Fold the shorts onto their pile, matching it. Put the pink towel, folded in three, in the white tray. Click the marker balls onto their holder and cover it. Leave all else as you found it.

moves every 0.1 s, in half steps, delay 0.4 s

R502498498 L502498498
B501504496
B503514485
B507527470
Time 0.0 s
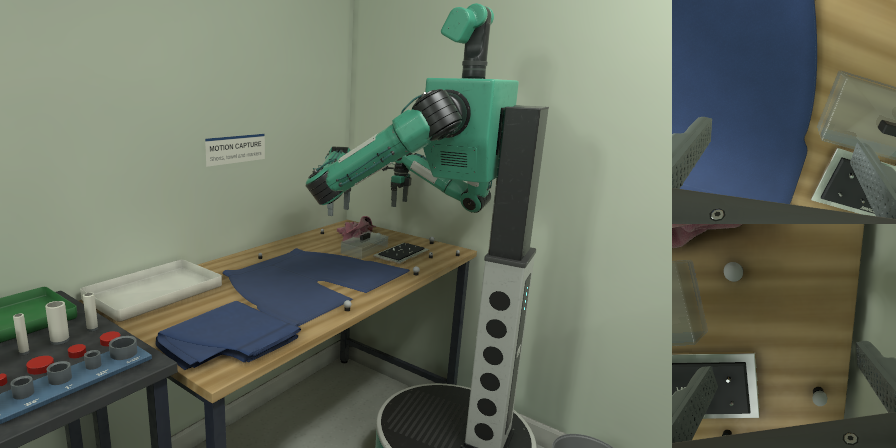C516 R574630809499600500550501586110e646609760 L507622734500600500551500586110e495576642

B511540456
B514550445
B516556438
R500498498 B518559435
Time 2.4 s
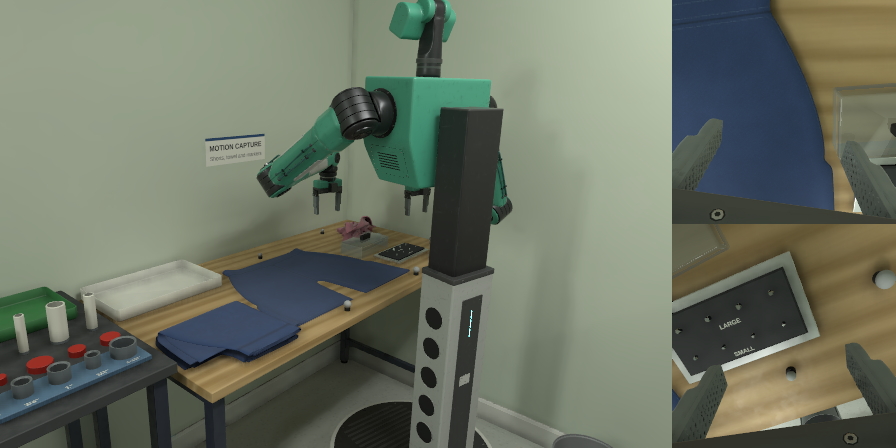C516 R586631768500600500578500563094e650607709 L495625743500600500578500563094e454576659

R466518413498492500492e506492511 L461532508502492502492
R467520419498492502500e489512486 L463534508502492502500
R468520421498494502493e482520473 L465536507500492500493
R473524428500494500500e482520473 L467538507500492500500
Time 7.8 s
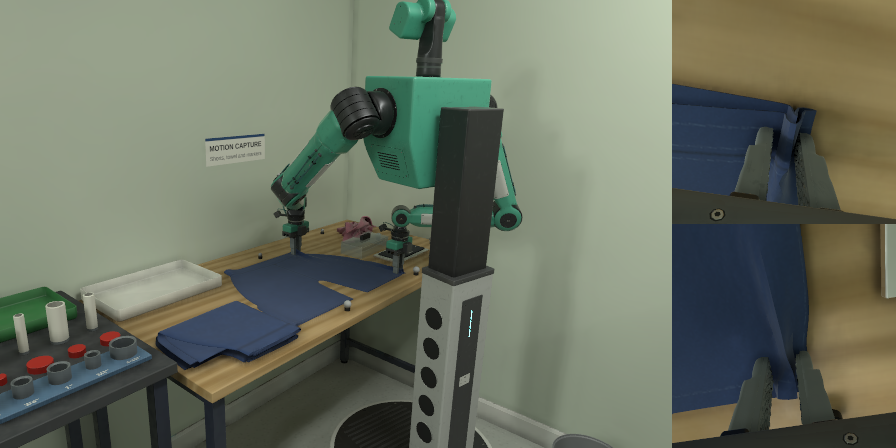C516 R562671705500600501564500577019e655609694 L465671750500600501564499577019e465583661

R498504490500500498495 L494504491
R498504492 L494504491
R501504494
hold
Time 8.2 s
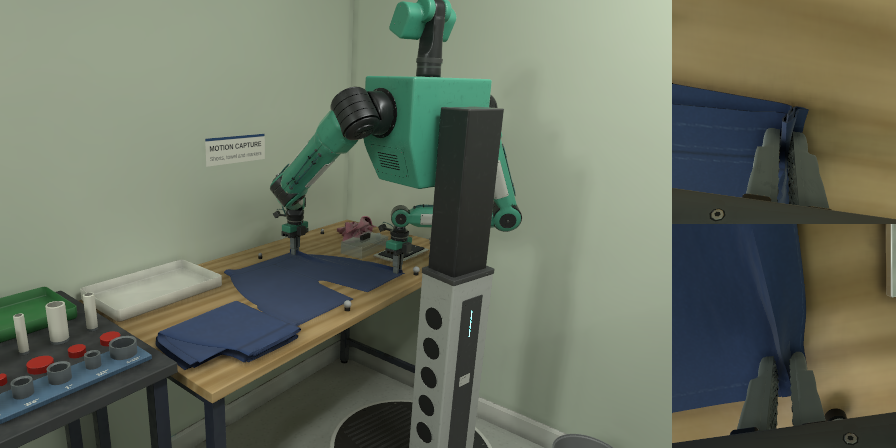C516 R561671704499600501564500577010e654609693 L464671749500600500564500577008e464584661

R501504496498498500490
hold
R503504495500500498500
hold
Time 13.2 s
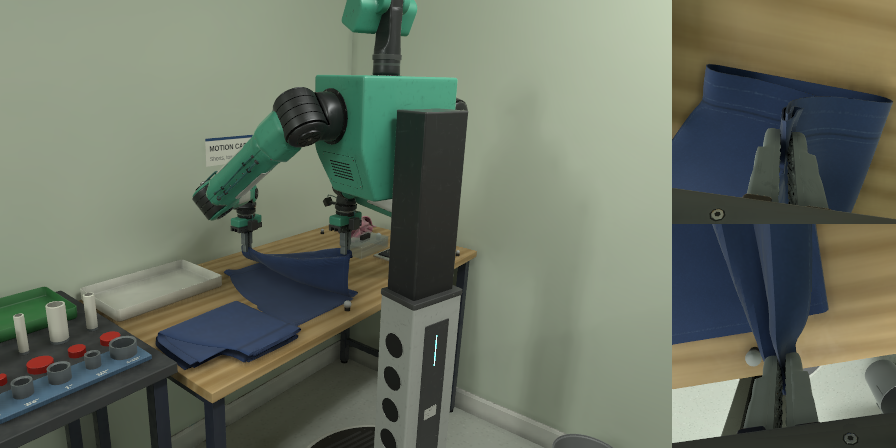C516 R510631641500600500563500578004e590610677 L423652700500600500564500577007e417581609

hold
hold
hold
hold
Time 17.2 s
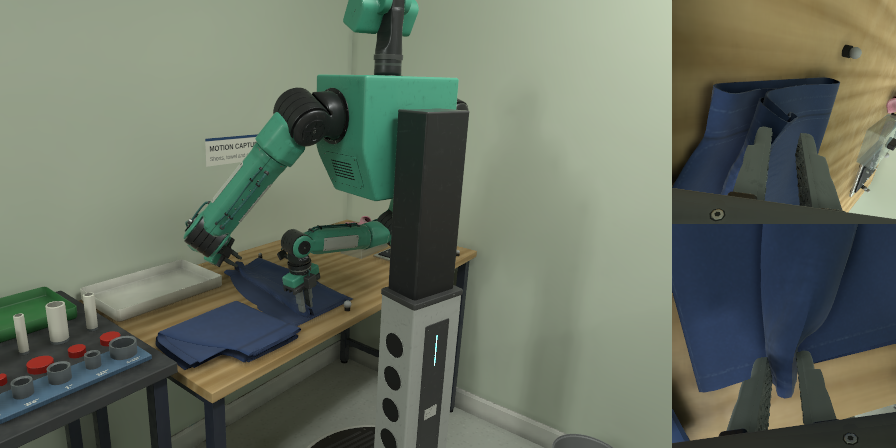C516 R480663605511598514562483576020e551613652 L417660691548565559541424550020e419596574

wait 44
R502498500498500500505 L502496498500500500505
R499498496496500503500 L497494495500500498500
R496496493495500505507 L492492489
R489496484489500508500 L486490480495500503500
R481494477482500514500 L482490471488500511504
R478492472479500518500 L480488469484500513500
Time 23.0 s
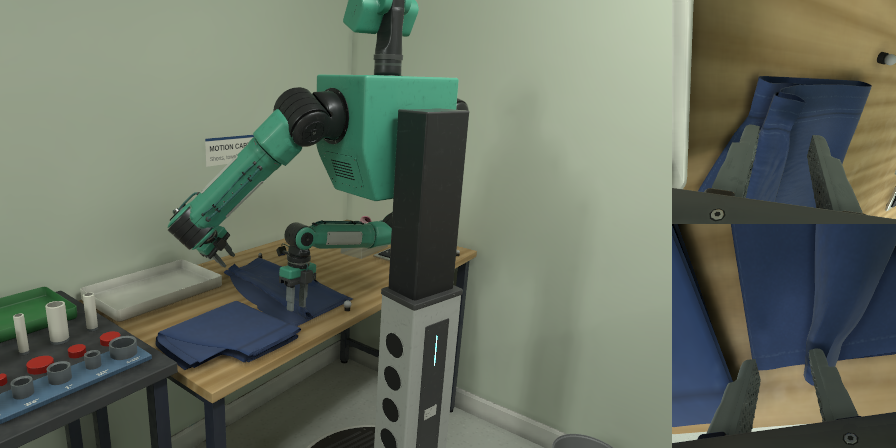C516 R473659599494600492563510577039e556614653 L410655682536582545552443564039e411590569

R493466507496500503500 L499468494483500516500
R495472507 L499472496486500511500
R499480504498500502500 L501480496489500508500
R500488502 L504488497
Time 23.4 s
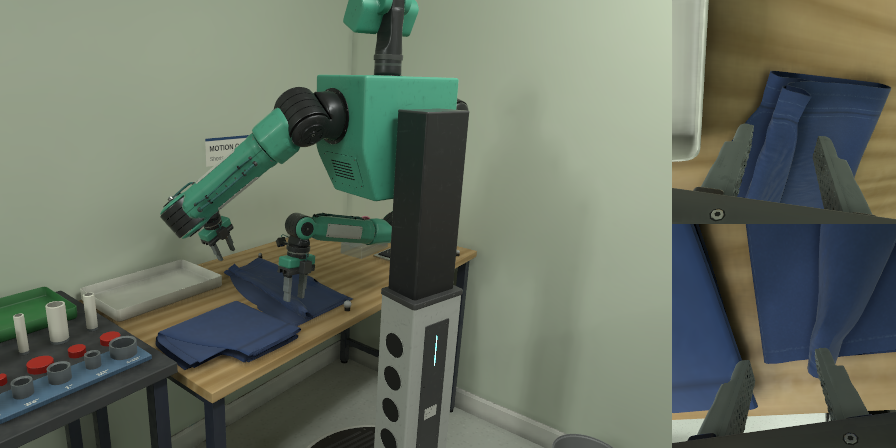C516 R471652600491599488563515577048e556614655 L409649681524593529558462572048e406584572

L504494499498500500503
R502498500 L502498500500500500500
L502498500
hold
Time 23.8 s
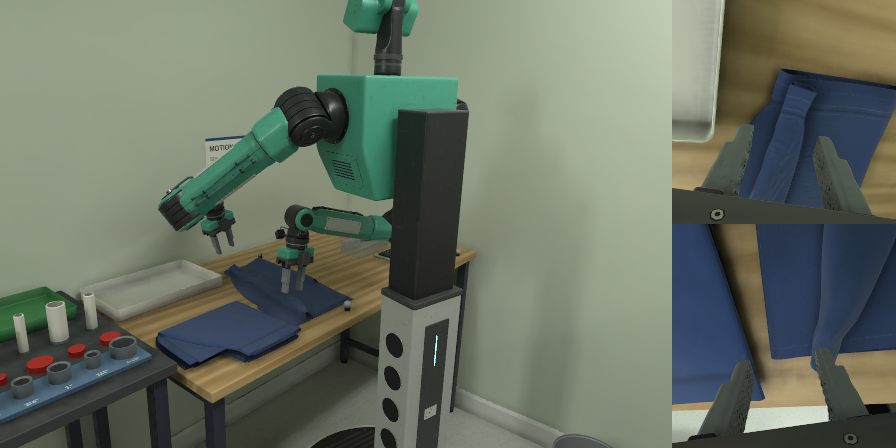C516 R470647602489599487562517576048e554613657 L408644680516596520561474575048e404580576

hold
hold
hold
L504498501
hold
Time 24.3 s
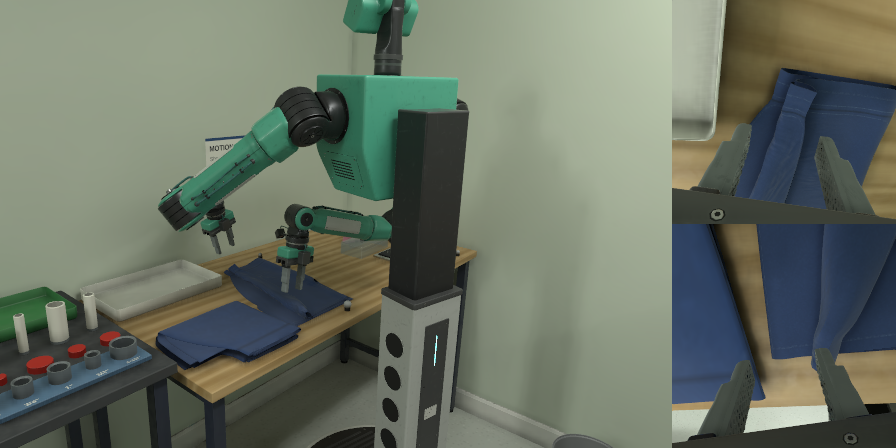C516 R470647602489599487562517576048e554613657 L408644680516597520561474575051e403580576

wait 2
R506498511500494502504
R509498523502486502509
R511500536503480504500
R513500544503474504505
R516500550503468504500 L504498499
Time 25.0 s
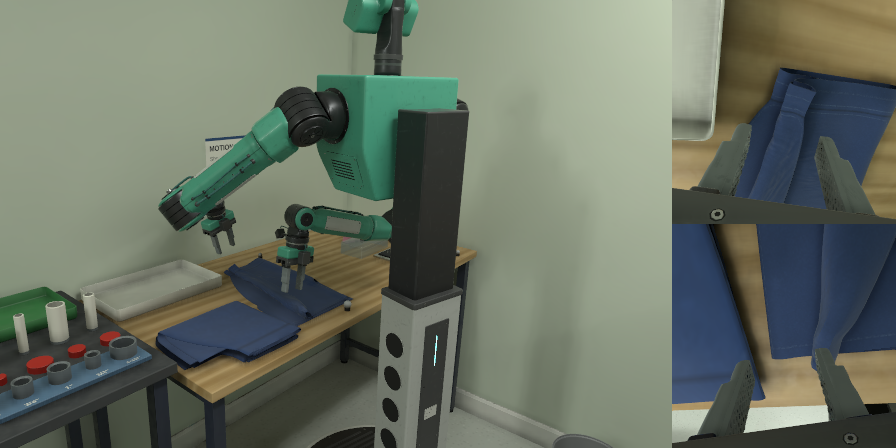C516 R470647602489599487562517576048e554613657 L408644680517597520561474575051e404580576

R515500554503466505505
R515500554503464505500
R513502553503464505506
R510502549503464505500e506474560
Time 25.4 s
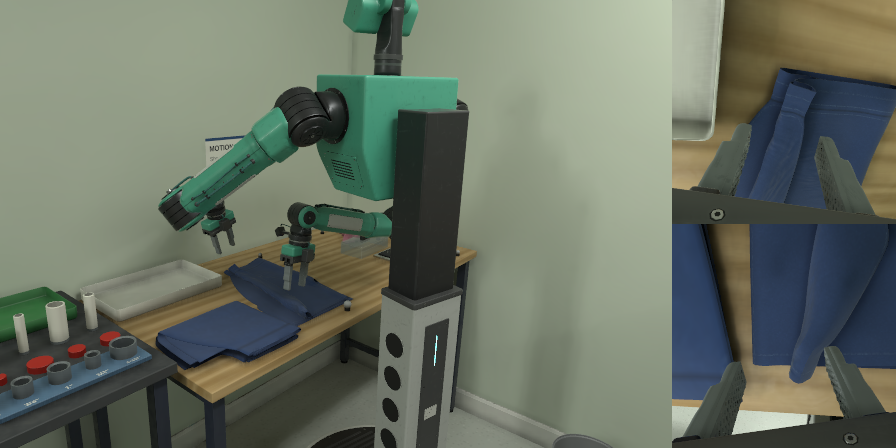C516 R472647609489599487551516585062e556612664 L408644680517597520561474575051e404580576

R510504549503466504505e506474558
R510504547503466504500e506474552
R507504545503466505505
R507504544503466505500
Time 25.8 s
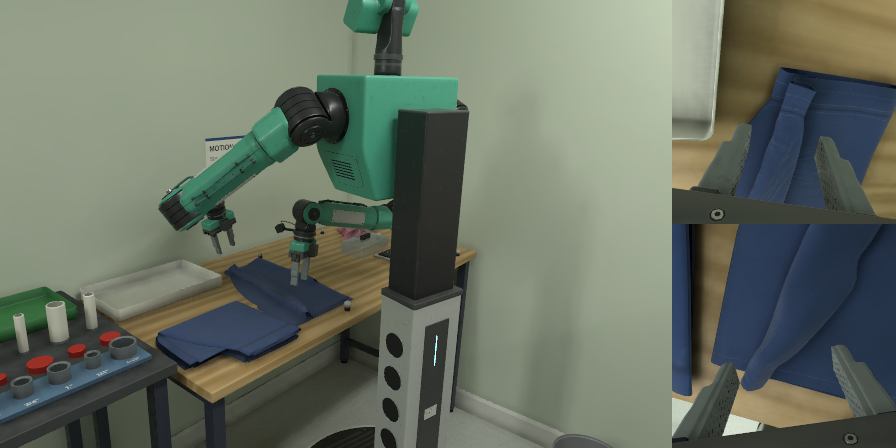C516 R474647620489599487526515595073e559608677 L408644680516597520561474575051e404580576

R507508544503464505506
R504508542503464505500
R502508542503466505505
R500508539503466505500
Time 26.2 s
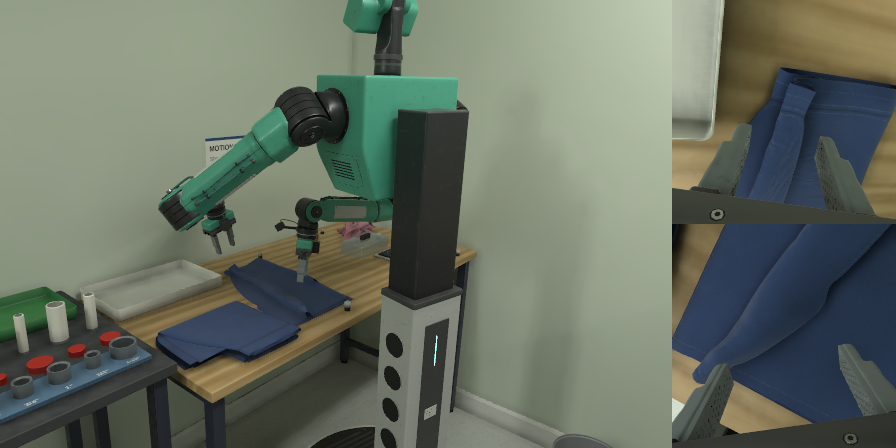C516 R476648630489599487500513599083e561602688 L408644680517597520561474575051e404580576

R502508538503466505505
R499508537503464505500
R497512537503464505505
R495520536505466505500
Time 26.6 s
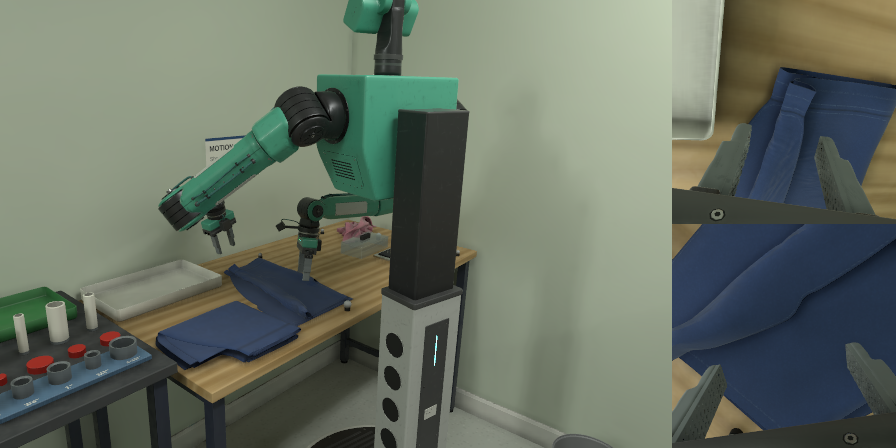C516 R476650639489598487474510596094e562597697 L408644680517597520561474575051e404580576

R493528536505466505504
R493536534503466505500
R492542530503466504500
R493542516503474504500
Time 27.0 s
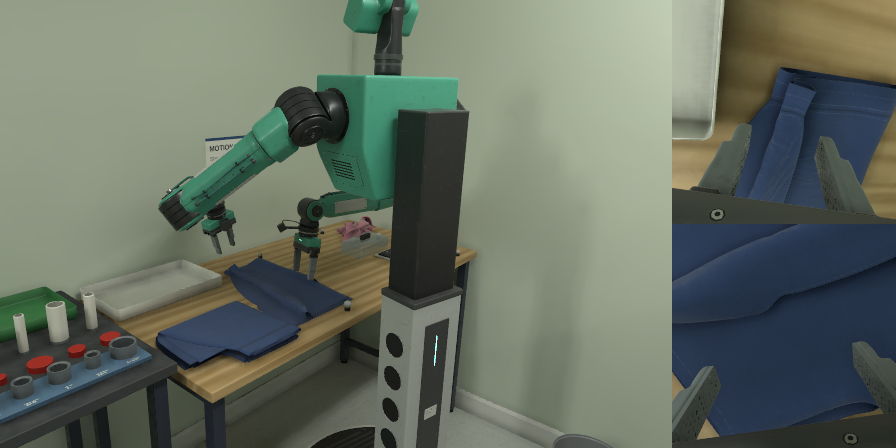C516 R475653648489598486449506586104e562592703 L408644680516597520561474575051e403580576

R492538502503482504500e483500495
R491530487
R488520482
R483512475500500500500
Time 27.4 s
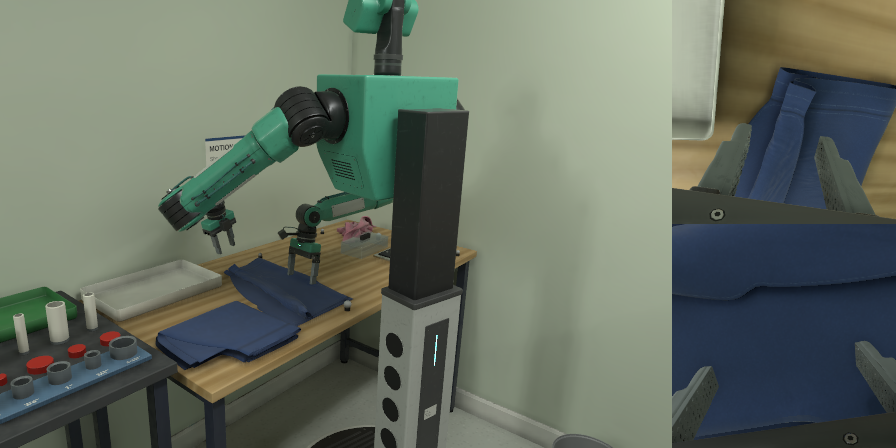C516 R473661655489599486429502570108e561589706 L408644680516597520561474575051e403580576

R478504470
R475498466
R475498466
R475498468
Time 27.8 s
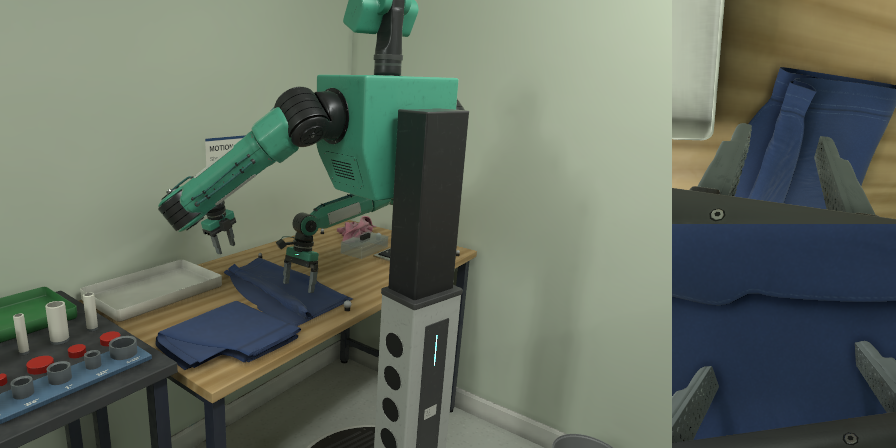C516 R471668653489599487423500564108e557590703 L408644680516597520561474575051e403580576

R477498468
R477496466
R475496468
R475494468
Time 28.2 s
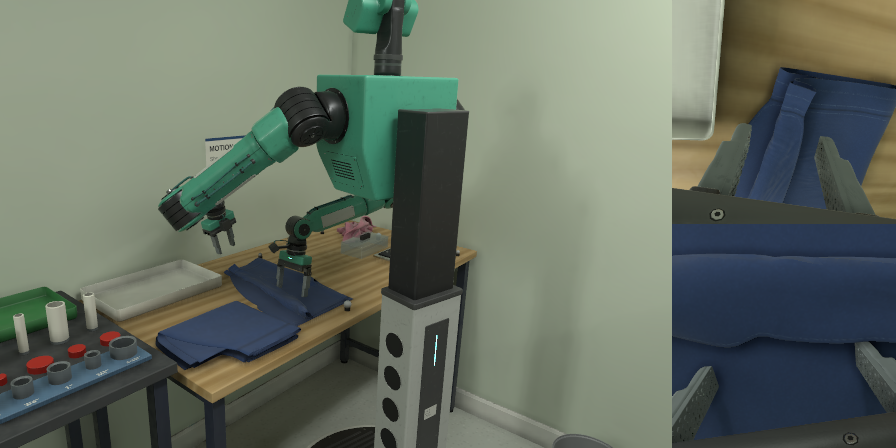C516 R465668647489599487423500564108e551592698 L408644680517597520561474575051e403580576

R475492466
R477494468
R477494468
R475494466
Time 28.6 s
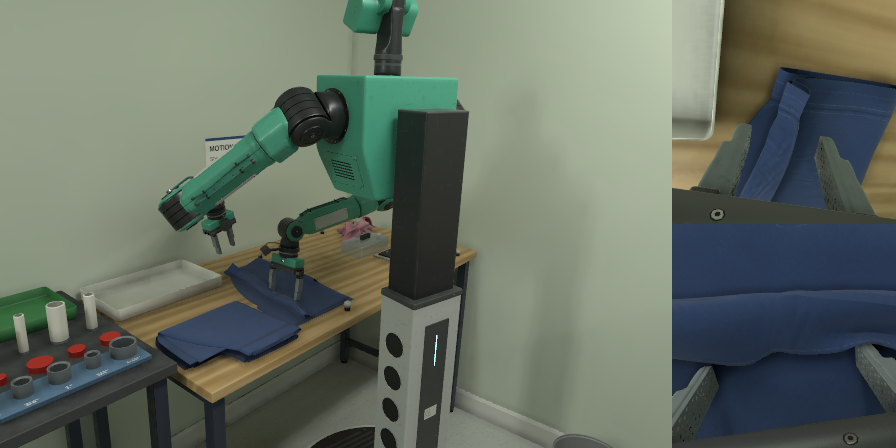C516 R460668640490599487423500564108e545593693 L408644680517597520561474575051e403580576

R475494466
R475494468
R477492468e469494478
R480488471
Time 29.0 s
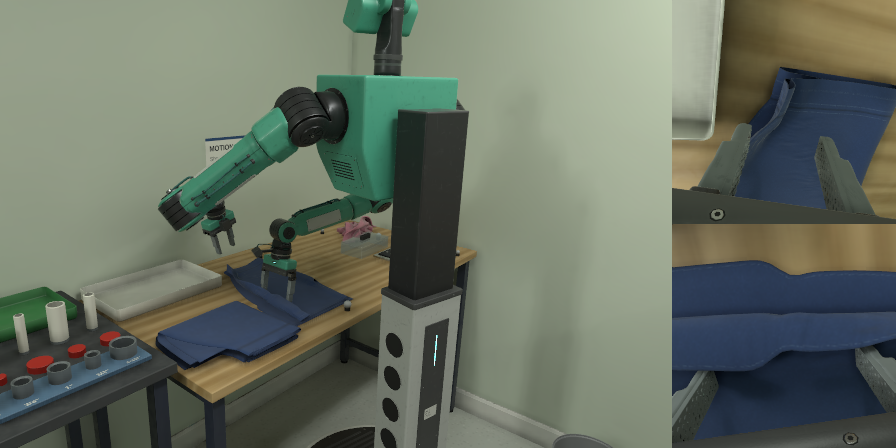C516 R454667633489599487423500564108e539594688 L408644680517597520561474575051e403580576

R483480477
R489468484
R494456491
R499452496
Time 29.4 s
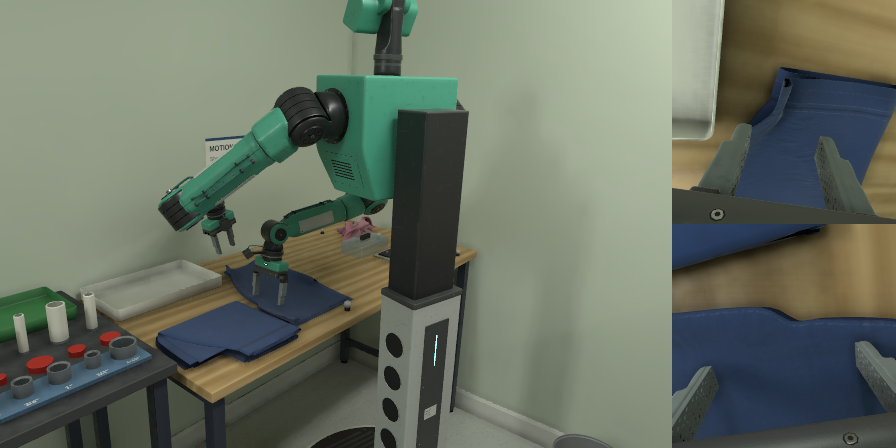C516 R448666626489599487423500564108e533594682 L408644680517597520561474575051e403580576

R500454500
R502472502
hold
R504498499
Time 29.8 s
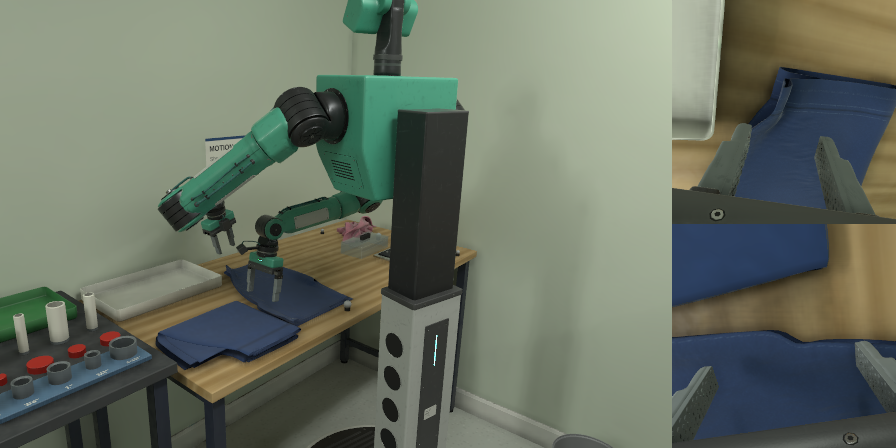C516 R445660622489599487423500564108e529592681 L408644680517597520561474575051e403580576

hold
hold
hold
R513494516 L502498500500508502500
R526490536500500500493 L504498499501516504497
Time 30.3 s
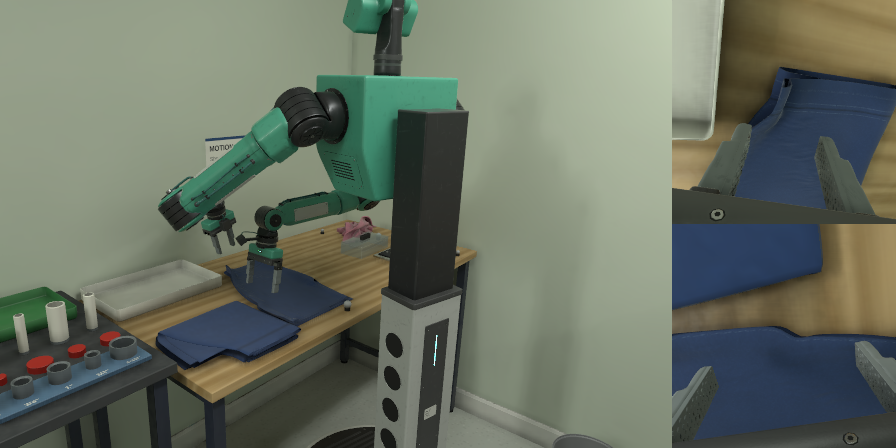C516 R445654622489599487423500564108e528591683 L408644680517597520561474575051e403580576

R538486558 L506498501501522504500
R545484572502500500490 L506498501501528506500
R547484582 L506498501502532508500
R544486587502498498493e547476562 L506498501502534510500
R538486588502498498500 L506500501500536510500
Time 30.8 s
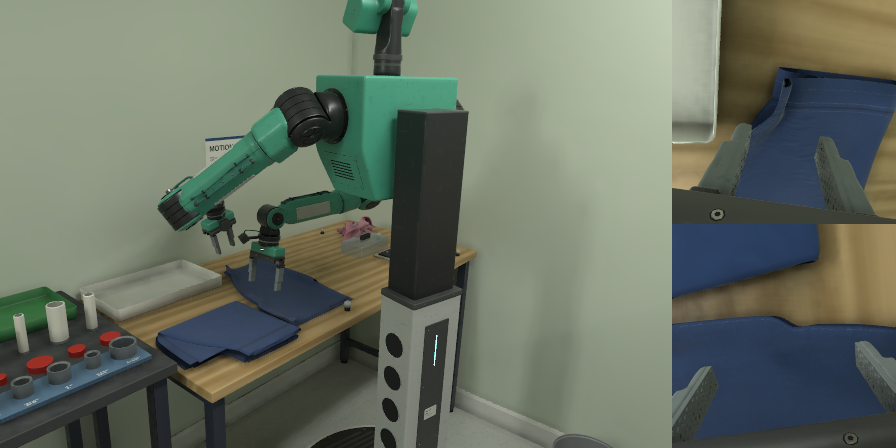C516 R447653626489599487423500564105e531590686 L408644680517597520565474571049e403580576

R532488587502500500493 L504500501500536508500
R527492584502500500500 L507500503502536508500
R521492583504500497494 L509500502502536508500
R514492579 L509500504502538510500
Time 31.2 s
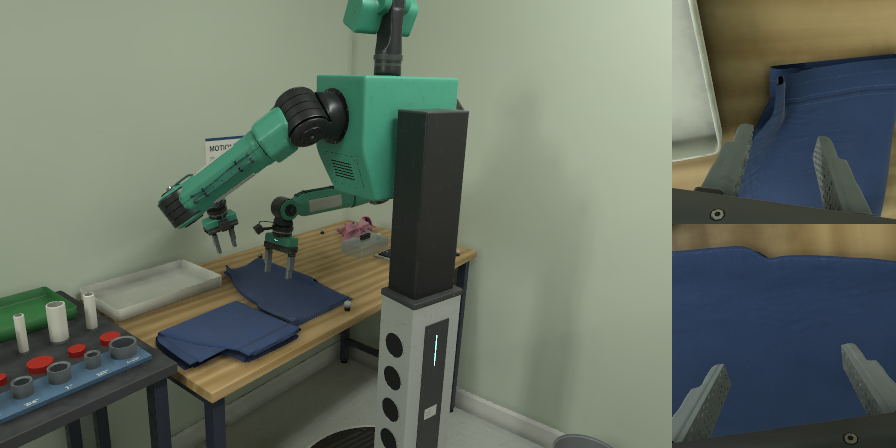C516 R457650643490599488423500564088e542587699 L409644680516597517581477554048e403579578

R508494578502500500493 L507502505502536510497
R503498575502500500500 L507502505502536508500
R497498568502500498494 L509502504502536508500
R490498563502500498500 L509502504502536508500e498490519
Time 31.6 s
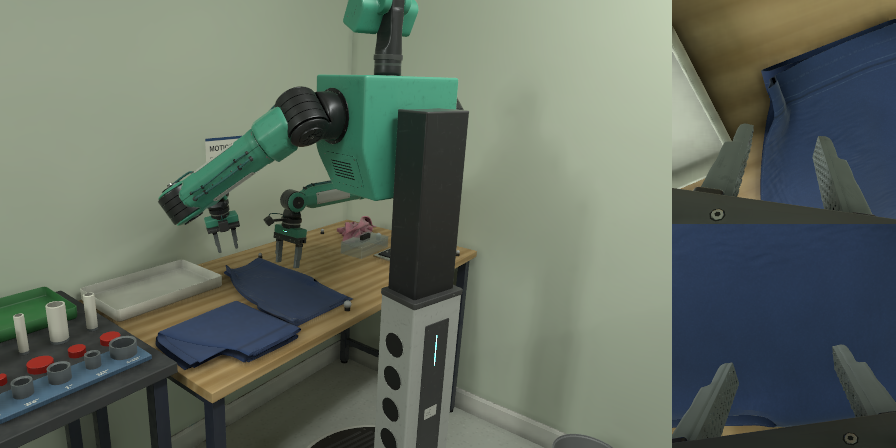C516 R462648661491599489423500563075e551583708 L410645681514598514594482530048e402577580

R484498560502500500495 L509502506502536508500e498488519
R479500555504500499500 L507506505500536508500
R472504553504500497496 L509510504498536509500
R464512556504500497500 L509516506498536509500
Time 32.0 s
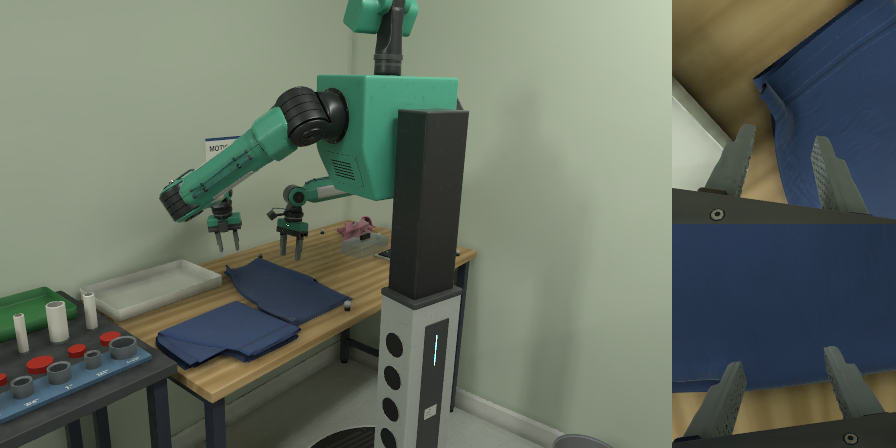C516 R462648677492599490423500563062e554579713 L411646682511599512599488503045e402576583

R459520561504500497496 L511524506497536507500
R452528563506500499500 L509532506497536507500
R445532562506500499497 L510534508497536507500
R446534558 L510534508497534507500
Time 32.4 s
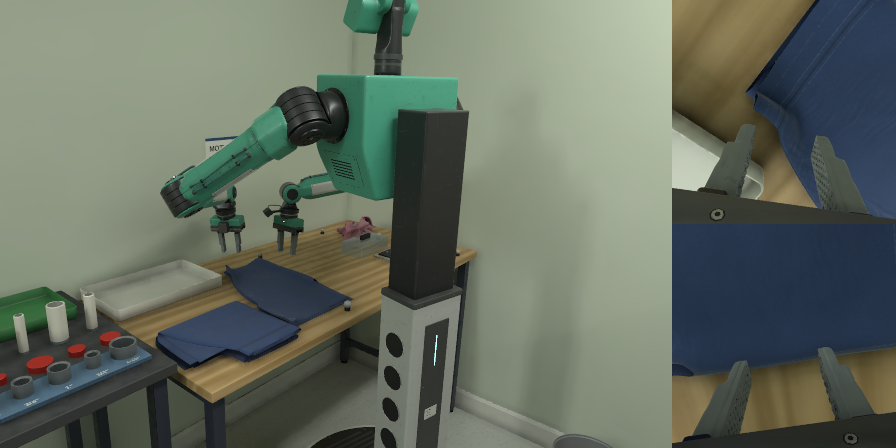C516 R457648690494600492422500563053e551576714 L413647683508599509597494477045e402574587

R451530551504500499500 L509530506497528507500
R463522538504500499500 L509522504499522504500
R474514524504500499500 L507516503499514504500
R488508511 L504506501498508502500
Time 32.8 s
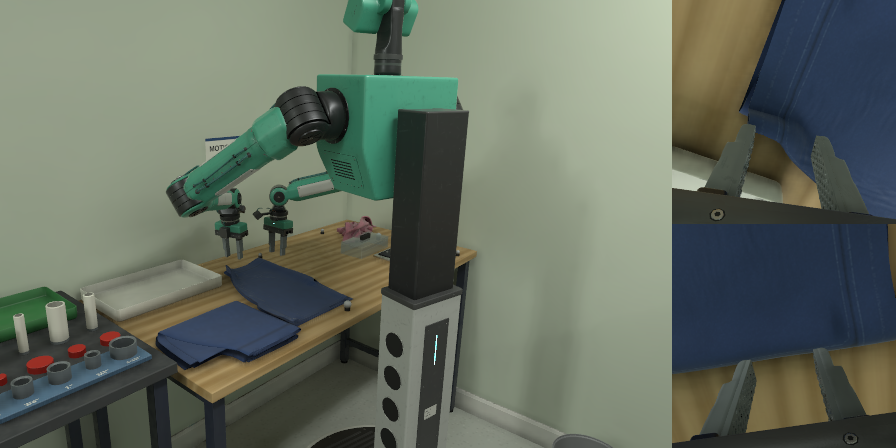C516 R446655703496600495422500563046e540575709 L415654685505600505587498451045e404575592

L504500501
hold
hold
R504500499 L502500500
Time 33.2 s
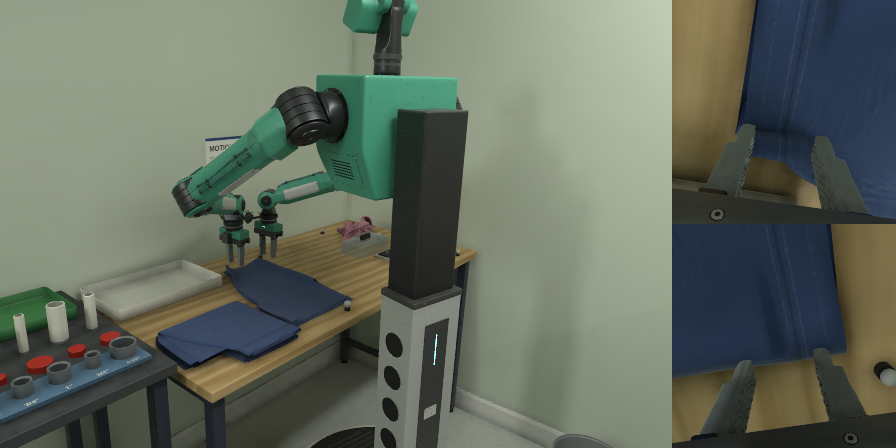C516 R438660712498600496422501563046e527573701 L416660686502600503578500437045e407577595

R502512498 L505512505
R497526496 L508526509
R497534495 L507534507
R501534496 L504536501
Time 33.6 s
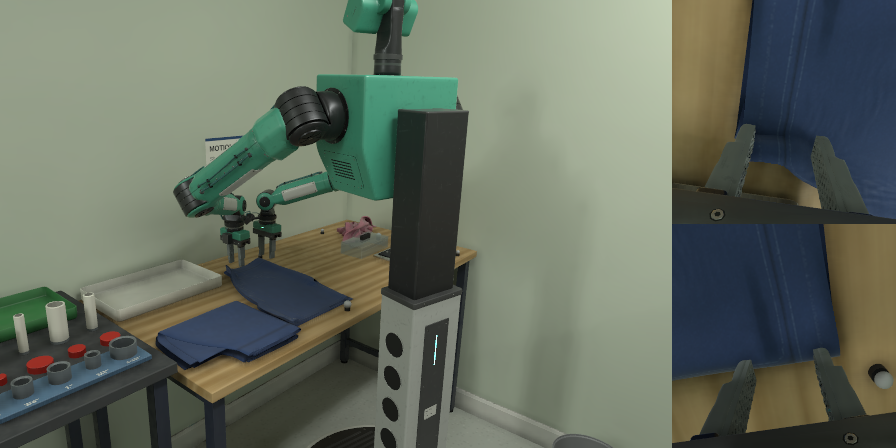C516 R437660712498600497422500563046e526573700 L416660687502600502577500436045e407577596

R504526497500500500497 L501530496
R504514499500500502509 L498522492
R504502497 L499514494
R506500499 L500510498
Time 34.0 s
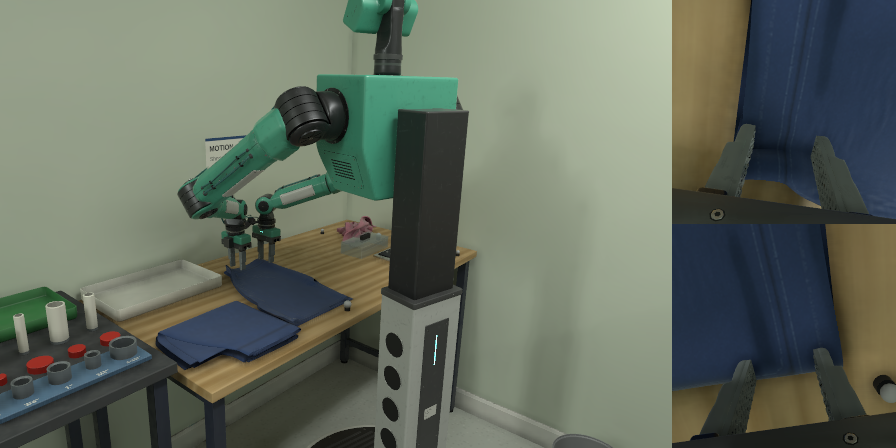C516 R436665712498600497422500563046e523574696 L417664688502600502577500436045e410579599

hold
R504504499
hold
R504504499 L502504498
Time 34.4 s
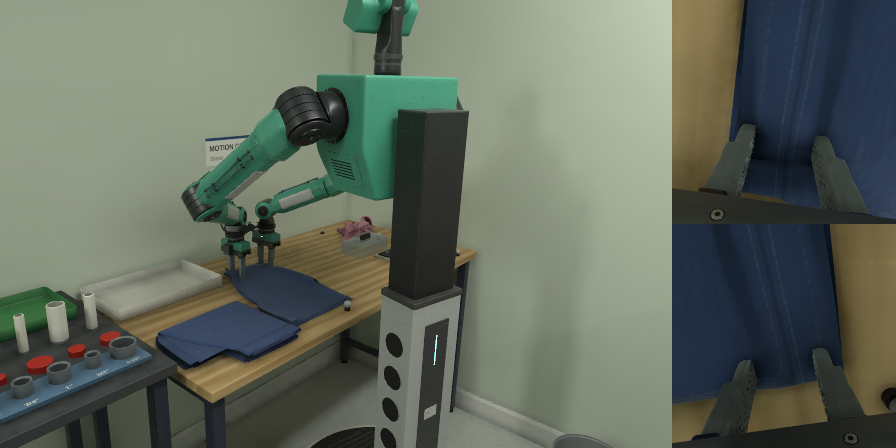C516 R436669711497600497422499563045e521575693 L416670687502600503577500436045e411580599

hold
hold
hold
hold
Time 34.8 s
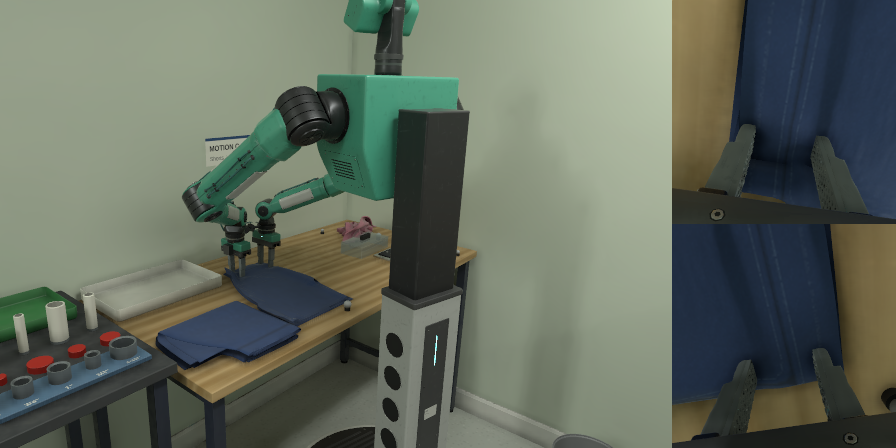C516 R436669711497600497422499563045e521575693 L416671687502600503577500436045e412581599

hold
R506504499500500498495 L502504498500500500495
hold
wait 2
R507504496500500500494 L503504495498500500494
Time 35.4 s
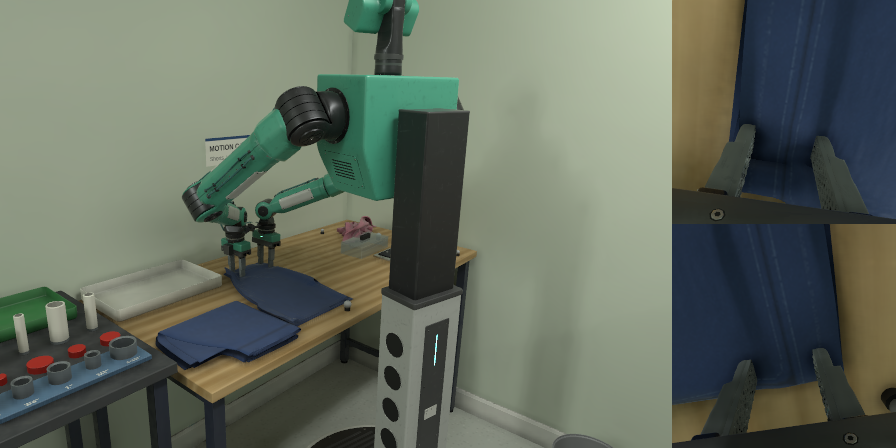C516 R436669712497600497422499563044e521575693 L416670687502600503577500436045e412581599

hold
L503506495
L503506495500498498500
R508504498498500500495 L505504495500498498495
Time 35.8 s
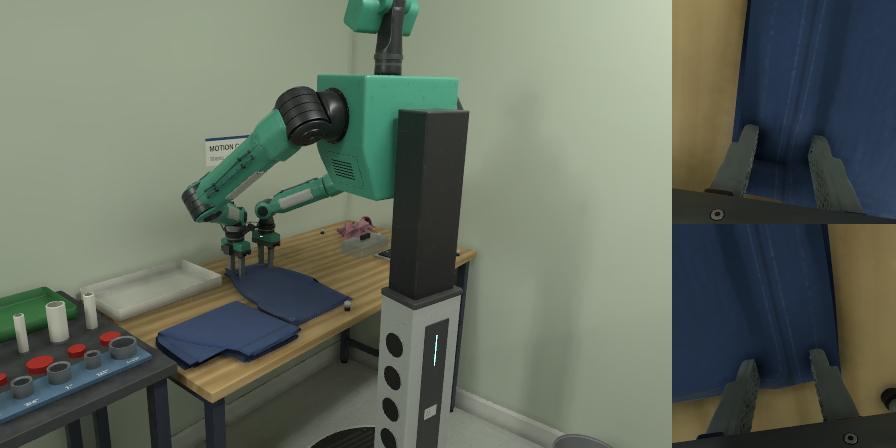C516 R436669712497600498422500563035e520575693 L416670687502600503577501436035e411581599

R507504496
hold
R508504498500502498500
R508504498500502498494 L505506495498500500494
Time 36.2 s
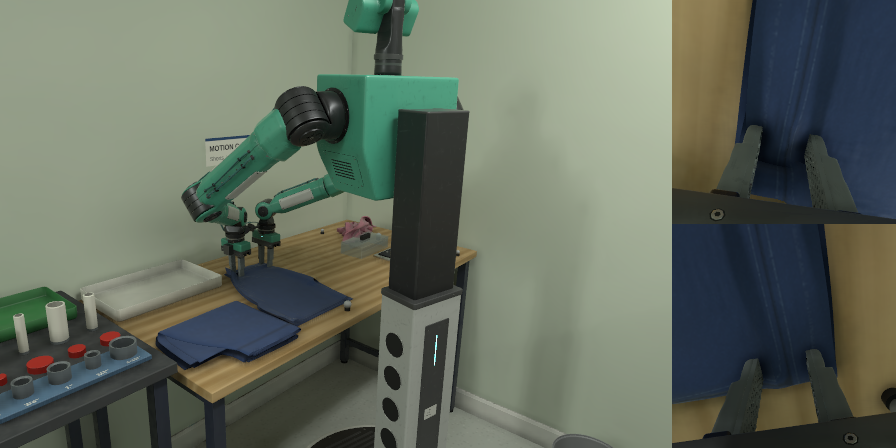C516 R436669711497600498422499563031e521576693 L416670687502600503577501437030e411581599

R509504496
hold
hold
R508504498500500498494 L505506495500500498495
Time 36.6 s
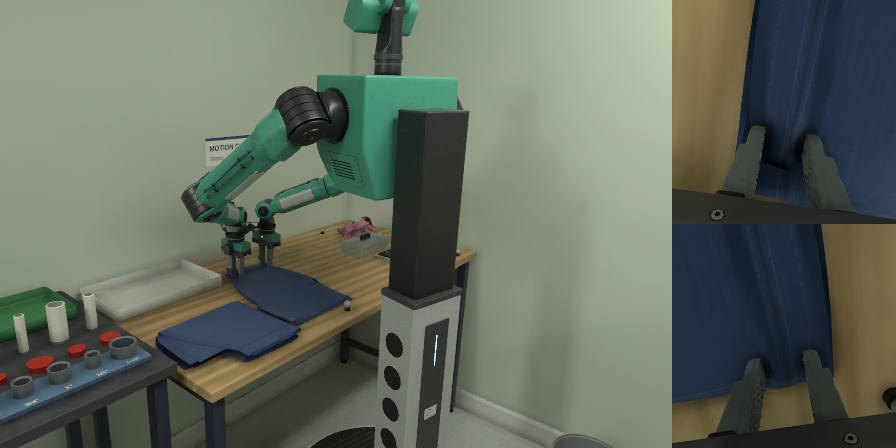C516 R436669711497600497423499563026e522576694 L416670687502600503578501437025e411581598

hold
hold
L505506495
R508504498500500500494 L505506495498502500494
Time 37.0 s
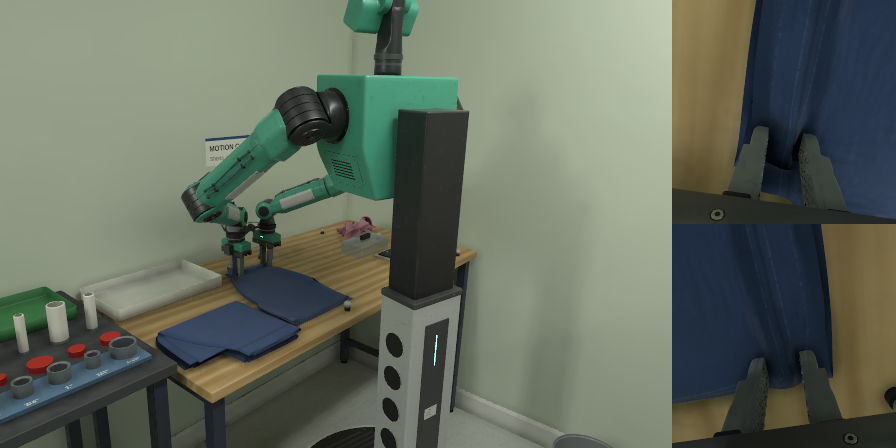C516 R436669711497600497423499563021e522576694 L417670687501600503578501437021e411581598

R507504496
L505506495498500498500
R508506498
R508504498500500498493 L505506495498500500494
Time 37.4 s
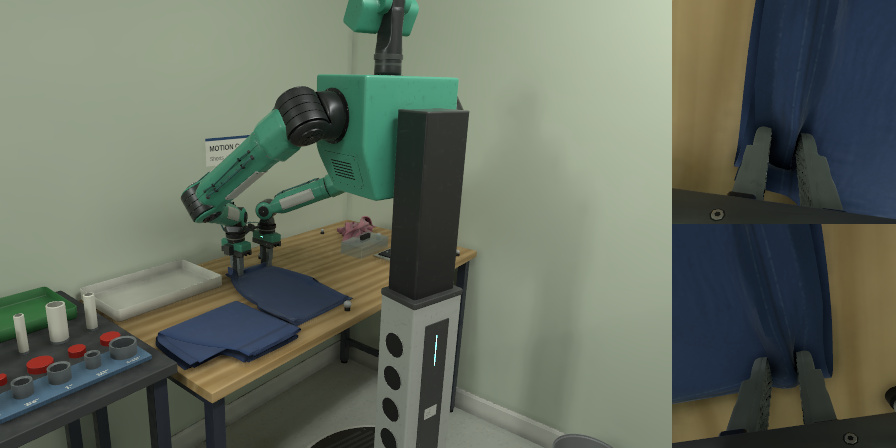C516 R436669711497600497423500563017e522576694 L417670687502600504577501437016e411581598

R510504498 L505506495498500500500
L505506495
R508506498500500500500
R508506498500500500495 L505506495498500498495
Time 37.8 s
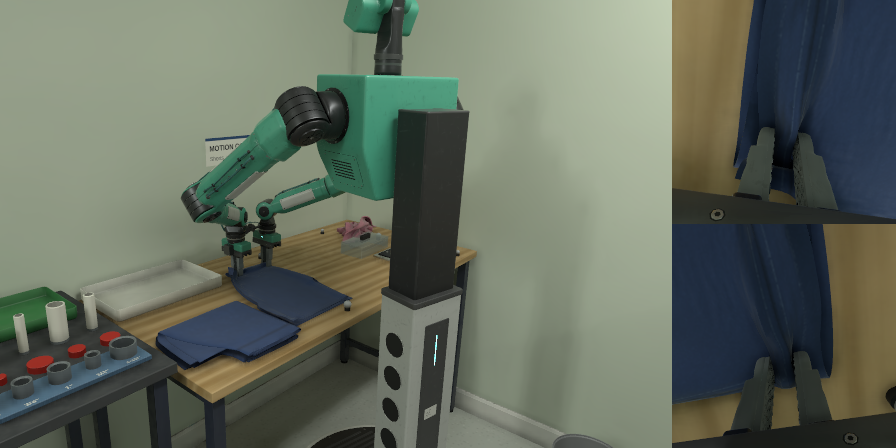C516 R437669711497600498423499563012e522576694 L417670687502600503577501437012e411581598

R510504498 L507506493
hold
hold
R508506500500500498495 L503506495500500500494
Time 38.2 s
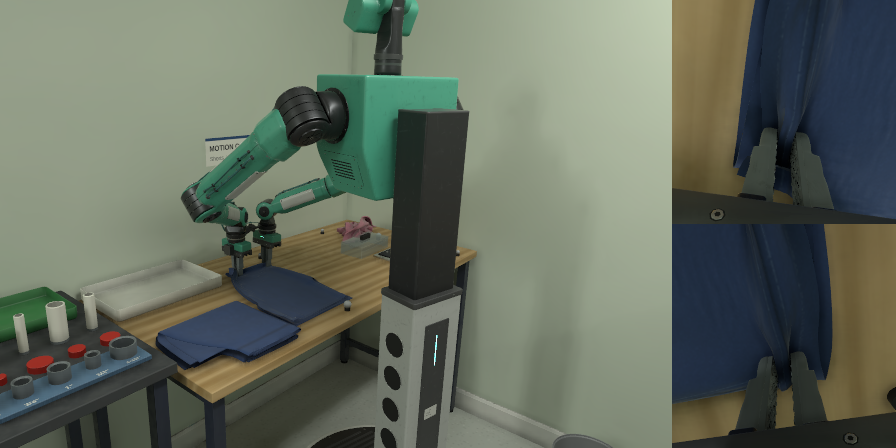C516 R437669710497600498422499563010e523576694 L417670687502600503577501437011e411581598

L505506495
R510504500
hold
R508506500
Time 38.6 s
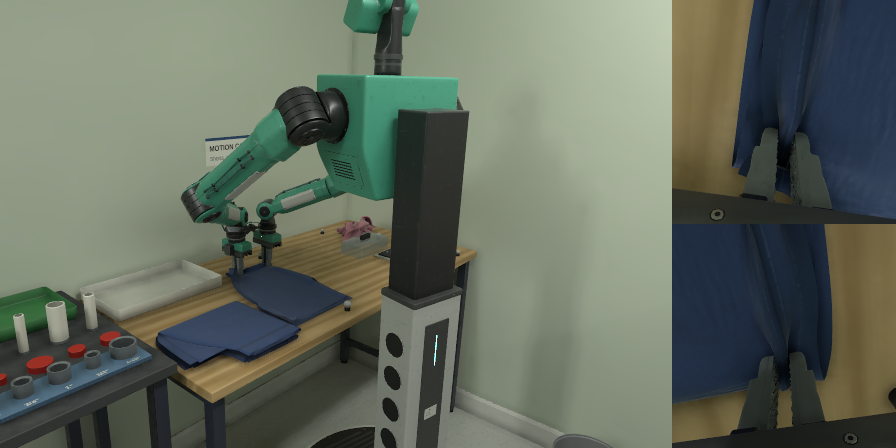C516 R437669710497600497422499563009e523576695 L417670687502600503577500437010e411581598

hold
hold
hold
hold
